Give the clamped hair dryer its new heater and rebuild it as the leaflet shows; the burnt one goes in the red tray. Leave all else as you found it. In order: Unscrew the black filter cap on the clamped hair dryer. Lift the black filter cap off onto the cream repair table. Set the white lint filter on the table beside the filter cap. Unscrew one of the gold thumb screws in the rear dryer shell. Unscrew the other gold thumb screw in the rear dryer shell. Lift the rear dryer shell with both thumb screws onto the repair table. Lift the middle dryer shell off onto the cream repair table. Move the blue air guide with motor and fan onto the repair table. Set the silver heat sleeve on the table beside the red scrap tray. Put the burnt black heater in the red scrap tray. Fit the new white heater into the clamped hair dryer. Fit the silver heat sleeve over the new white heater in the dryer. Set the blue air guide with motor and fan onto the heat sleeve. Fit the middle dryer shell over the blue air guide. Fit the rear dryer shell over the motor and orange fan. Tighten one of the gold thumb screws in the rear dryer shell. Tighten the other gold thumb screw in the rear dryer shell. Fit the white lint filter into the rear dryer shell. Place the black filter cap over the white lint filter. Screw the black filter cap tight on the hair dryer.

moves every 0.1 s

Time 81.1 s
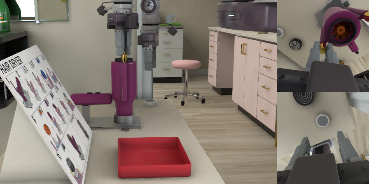C511 R512555635500600500520500598062e525429632 L489537583500600499428500430016e534432558

hold
L501499499
hold
L501499499500504500500
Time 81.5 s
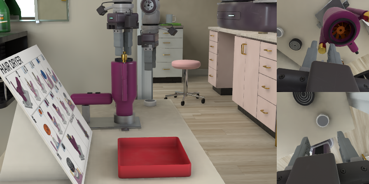C511 R512555635500600500520500598062e525429632 L489537583500600499428500430026e534432558

L501499499500523500500
L501499499500544501500
L501499499500553501500
L502499499500555500500
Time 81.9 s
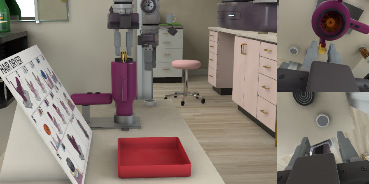C511 R512555635500600500520500598062e525429632 L488536583499600499401499489026e534432558

L502499499500555499500
L501499499500554500500
L501499499500554500500
L501499499500554500500
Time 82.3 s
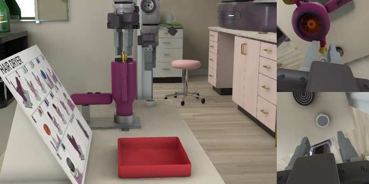C511 R512555635500600500520500598062e525429632 L489536583500600500425500566026e534432558

L501499499500555500500
L501499499500555500500
L501499499500554500500
L501500499500554500500
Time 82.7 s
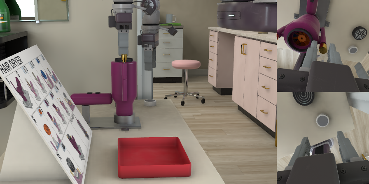C511 R512555635500600500520500598062e525429632 L488536583500600500499500600026e534432558

L501500499500555500500
L502499500500555500500
L502499500500554500500
L501499499500554501500
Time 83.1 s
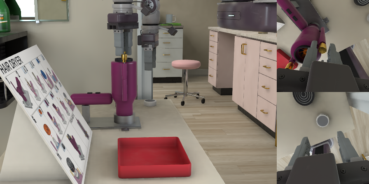C511 R512555635500600500520500598062e525429632 L489537583501600501566499575026e534432558

L501499498500554501500
L501499499499555500500
L501499499499555500500
L501499499500554500500
